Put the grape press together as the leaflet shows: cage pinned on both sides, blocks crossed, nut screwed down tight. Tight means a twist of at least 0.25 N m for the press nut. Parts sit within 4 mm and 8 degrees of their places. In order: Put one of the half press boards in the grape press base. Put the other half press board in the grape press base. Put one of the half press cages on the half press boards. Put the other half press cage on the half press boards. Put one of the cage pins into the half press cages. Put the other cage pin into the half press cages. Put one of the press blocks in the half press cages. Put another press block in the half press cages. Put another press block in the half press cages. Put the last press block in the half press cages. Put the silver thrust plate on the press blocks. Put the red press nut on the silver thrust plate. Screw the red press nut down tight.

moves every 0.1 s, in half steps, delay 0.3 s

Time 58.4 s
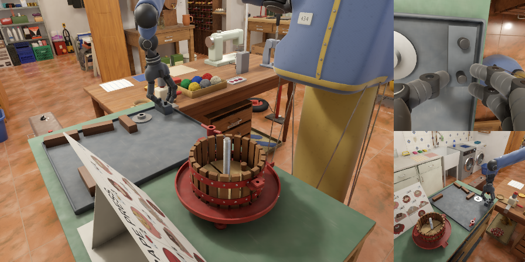C530 R459615523513599508579484560028t500474677i515524678m485525678e464483612

Rt500503501
Rt500504500i500497500m500497500
Rt500504500i500497500m500496500
Rt500505500i500497500
Rt500505500i500497500m500496500
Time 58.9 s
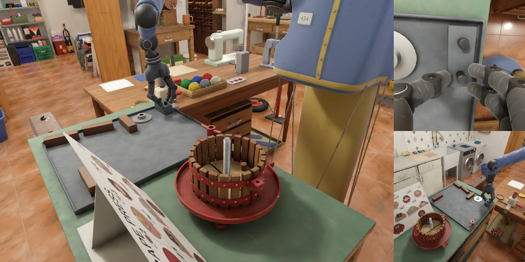C530 R459615523513599508579484560023t500477678i515522679m485522679e464483612

Rt500505500i500496500m500496500
Rt500505499i500496499m500495499
Rt500506498i500496499m500495498
Rt500507497i500496499m500495498
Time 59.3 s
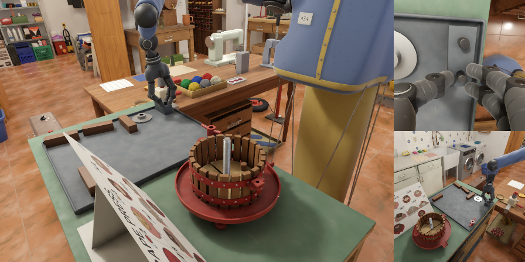C530 R459614523513599508579484560014t500482678i515519679m485518679e464483612

Rt500508497i500496499m500496499
Rt500508497i500496499m500496499
Ri500496500
R506494501t500508497m500497500
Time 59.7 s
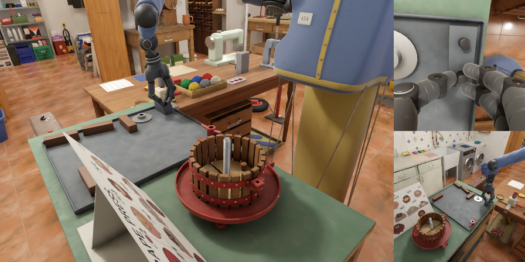C530 R459614523513599508579485560006t500485677i515514678m485512677e464483612

R506476501i500496500
R506454501i500495498m500497500
R506424498500498500500t500507497i500494498m500496499e512470511
R509406491500494500500m500495498e515456507
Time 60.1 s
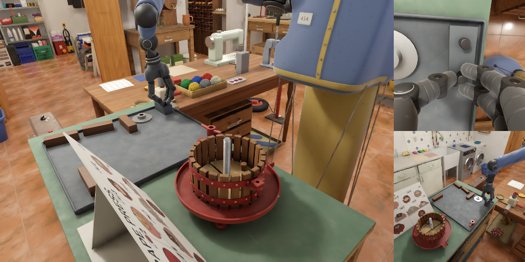C530 R459614522513599508579485560003t500485677i515511678m485510677e464483612

R526402467502488499500t500507497i500495498
R543412440502482499500
R561438413502478499500
R570464402502476499500e485456398
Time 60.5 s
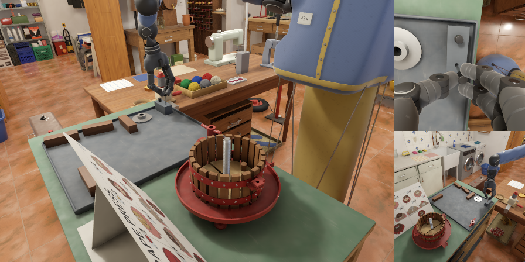C530 R460601522513599508578485561000t500488676i515511678m485509678e467477614

R577480397502474499500e484462387
R577480394499472498500e489468383
R579482393499472498500e490474382
R578484391499470498500e495476379
